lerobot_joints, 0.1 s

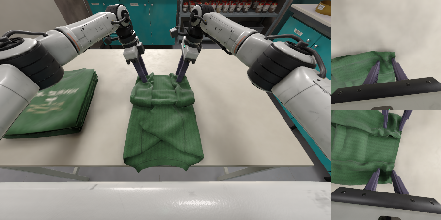R joints 85 3 -77 29 -93 87 -66, 639 -69 822, 0 22 -98, 100 3 1, 43. L joints 87 10 -86 37 -84 84 -63, 636 105 822, 0 -21 -98, 100 2 0, 43. Torso joints 266. Base. Head 0 55. Camera 142 0 1225, 57 0 -82, 0 -100 0
{"right_j1.pos": 85.1, "right_j2.pos": 2.8, "right_j3.pos": -76.7, "right_j4.pos": 29.3, "right_j5.pos": -92.5, "right_j6.pos": 86.6, "right_j7.pos": -66.1, "right_grip.pos": 33, "left_j1.pos": 87.1, "left_j2.pos": 10.1, "left_j3.pos": -85.7, "left_j4.pos": 36.8, "left_j5.pos": -83.7, "left_j6.pos": 84.5, "left_j7.pos": -62.7, "left_grip.pos": 34, "t1.pos": 266.4, "forward.pos": 0.0, "left.pos": 0.0, "turn_left.pos": 0.0, "pan.pos": -0.1, "tilt.pos": 54.9}

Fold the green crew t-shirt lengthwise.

{"right_j1.pos": 85.3, "right_j2.pos": 2.6, "right_j3.pos": -77.0, "right_j4.pos": 29.3, "right_j5.pos": -92.9, "right_j6.pos": 86.6, "right_j7.pos": -65.8, "right_grip.pos": 38, "left_j1.pos": 87.3, "left_j2.pos": 9.5, "left_j3.pos": -85.9, "left_j4.pos": 36.0, "left_j5.pos": -84.0, "left_j6.pos": 84.7, "left_j7.pos": -62.8, "left_grip.pos": 38, "t1.pos": 266.4, "forward.pos": 0.0, "left.pos": 0.0, "turn_left.pos": 0.0, "pan.pos": 0.0, "tilt.pos": 54.9}
